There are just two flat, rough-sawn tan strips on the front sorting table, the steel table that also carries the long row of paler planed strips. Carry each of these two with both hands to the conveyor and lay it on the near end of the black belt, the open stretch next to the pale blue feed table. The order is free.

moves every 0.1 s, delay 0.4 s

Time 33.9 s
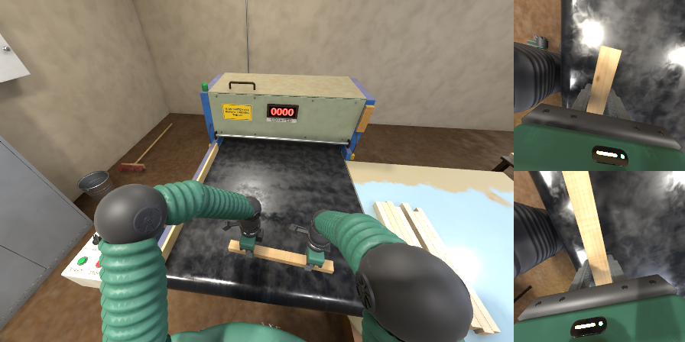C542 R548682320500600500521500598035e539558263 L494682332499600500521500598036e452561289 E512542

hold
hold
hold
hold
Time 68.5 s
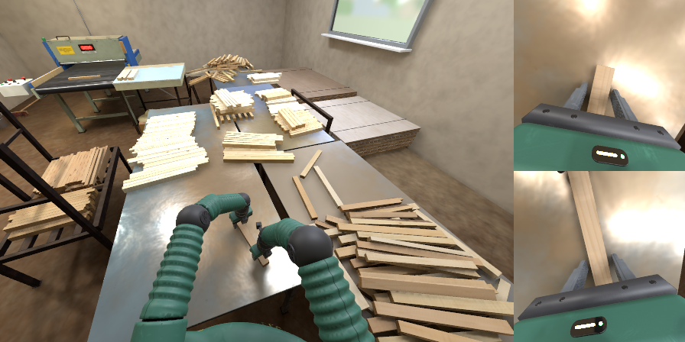C542 R504730349489598517584500554054e529599295 L477730391489598518585500553054e456616323 E512542

R501499499501500500464 L500498499500500500490
L500498499500500500490
L500498499500500500490
hold
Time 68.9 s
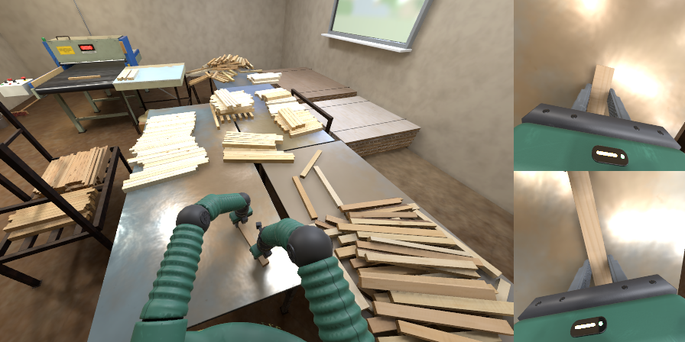C542 R504730349489598517584500554036e529599295 L477730391489598518585500553036e456616323 E512542

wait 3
R501485498 L501484498
R503470497500499500500 L502470496500499500500
R508459495500496500500e509470489 L501458491500496500500
R513455493500492501500e512467486 L501455484500492500500
R519456491500487501500e518468486 L501455478500487501500
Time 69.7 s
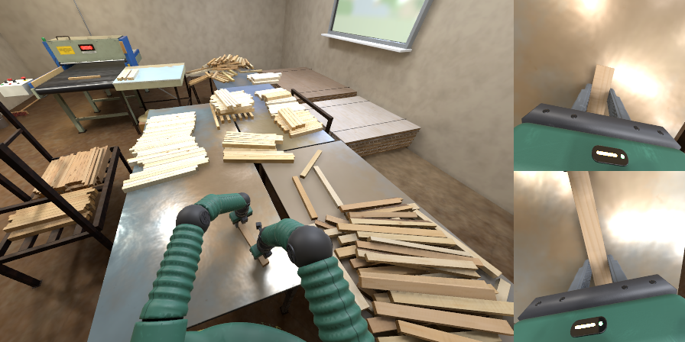C542 R504729349489598517584500554035e529599295 L477729391489598517585500553036e455616323 E512542

R523459490499484500500e527472488 L502459472500484501500
R526463488499483500500e532475488 L504462466499483500500
R528466485499483500500 L507465462499483500500
R529469482499483500500 L511468458499483500500e504468481
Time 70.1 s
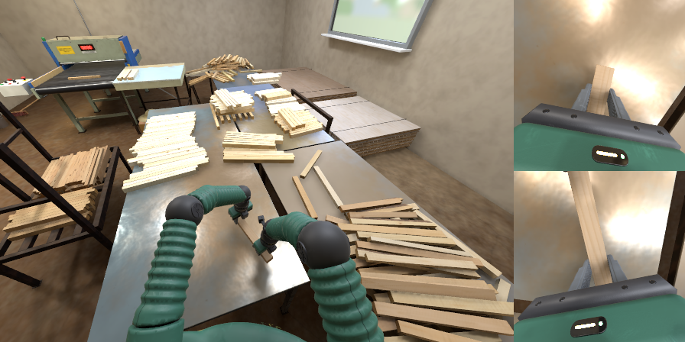C542 R508712347487598517579500561035e532586290 L478712387488598517579499561036e454602320 E512542

R530472479499484500500 L513471455499484500500
R529476477499485500500 L516474454499485500500
R529479476499486500500 L517477453499486500500
R529481475499486499500 L519480452499486500500
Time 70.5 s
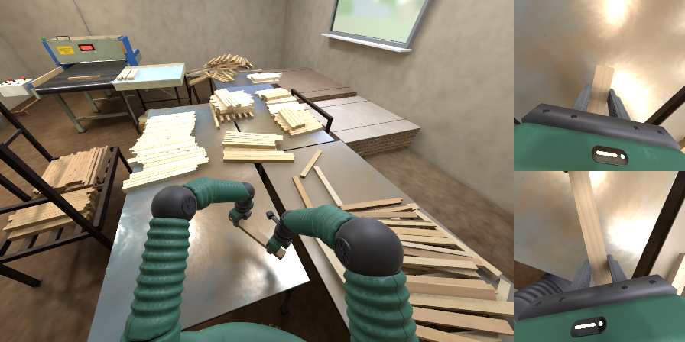C542 R519697342483598513560500580035e545574283 L479697372484598513561499579036e455585312 E512542

R529484475499487499500 L520483452499487500500
R527487476499488499500 L520485455499489500500
R524489477499490499500 L519488459499490500500
R519492481499492499500 L516491466499492499500
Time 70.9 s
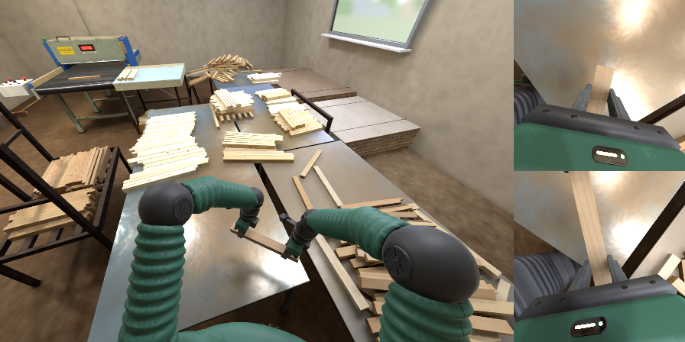C542 R531687333480597510541499591035e557565274 L486687353481598509541499591036e458572302 E512542

R514494486499494499500 L511493475500494499500
R507497492 L506495486
hold
L500498499
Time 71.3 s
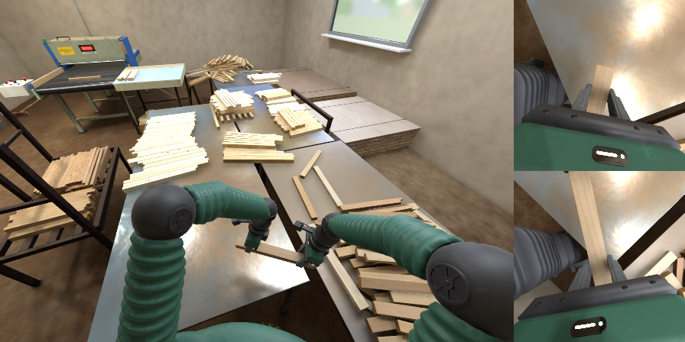C542 R542682323479597506525499597035e563560266 L494682336479598506525500597036e463564293 E512542

L500498499500501499500
B500500501
B497505508
B492514520
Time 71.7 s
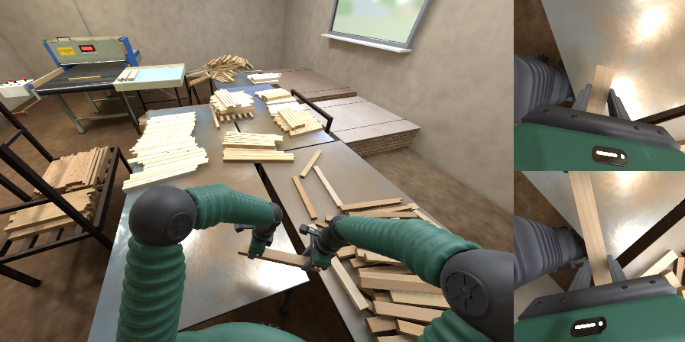C542 R545681320478598505521500598035e565558263 L496681331479598505521500598036e465562291 E512542

B487524533
B482532546
B477539557
B473544565
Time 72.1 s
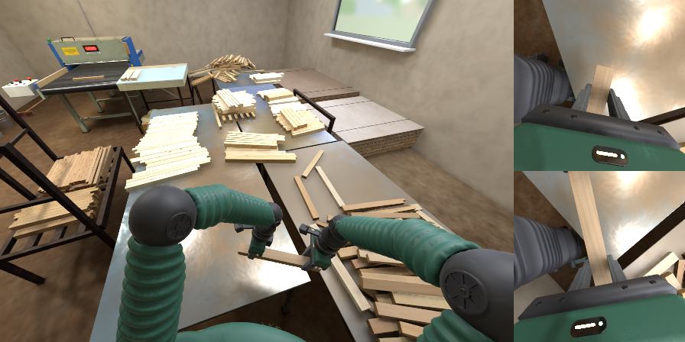C542 R544682320478597505521500598035e564558262 L495681331478598504521500598036e464562291 E512542

B471546569
R500498498500500499500 B470547570
B471546569
B473543565
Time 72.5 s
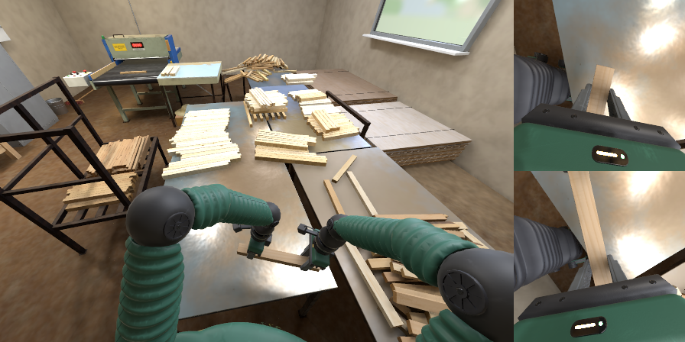C542 R543681320478598504521500598035e566558261 L494681331479598504521500598036e467562291 E512542

B477538557
B481531547
L504497499500501500500 B486523534
B492514520
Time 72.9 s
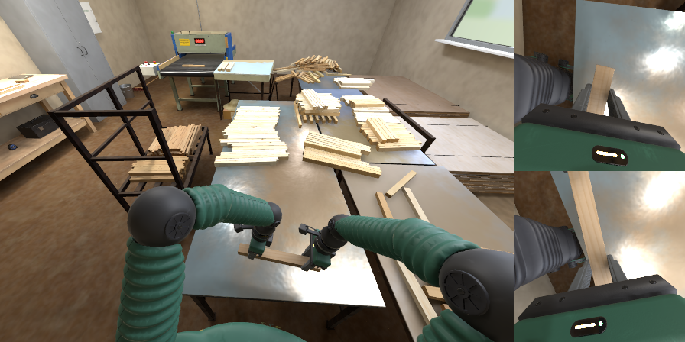C542 R545681320479598504520500598035e569558262 L496681331480598504521500598036e470562292 E512542

B498506508
B500505501
B501512500
L499498499 B501520500
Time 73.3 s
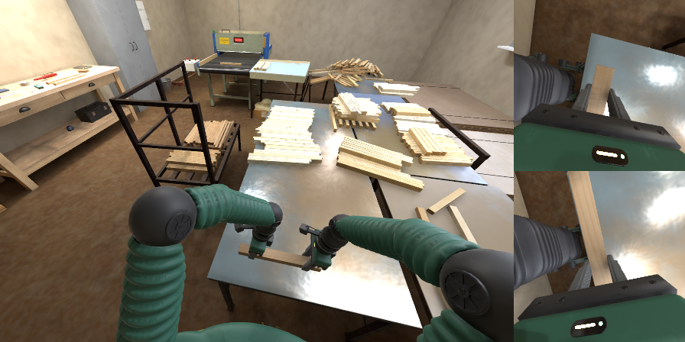C542 R547681320479598504521500598035e569558263 L498681331480598505521500598036e469562291 E512542

B501528501
B501535501
B502541502
B502546502
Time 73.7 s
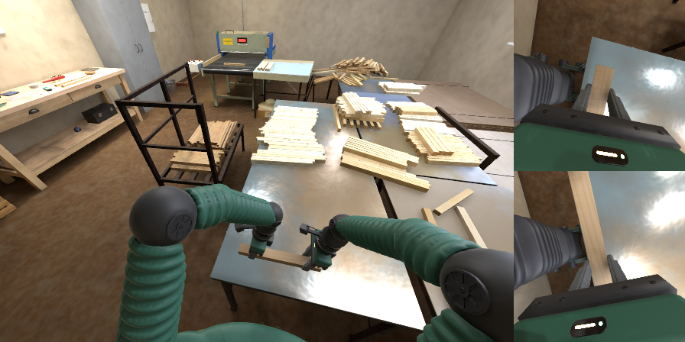C542 R543682321478597504521500598035e563558263 L494681331478598505521500598036e463562291 E512542

B502552502
B502556503
B502560503
B502564504
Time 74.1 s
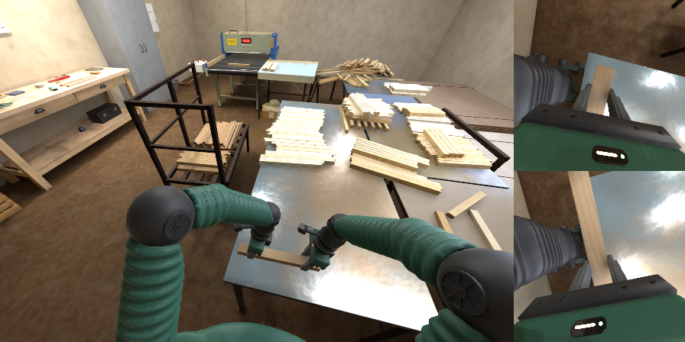C542 R544681321479598504521500598035e566558263 L495681331480598505521500598036e466562290 E512542

B502567504
B502569503
B502569503
B502569504
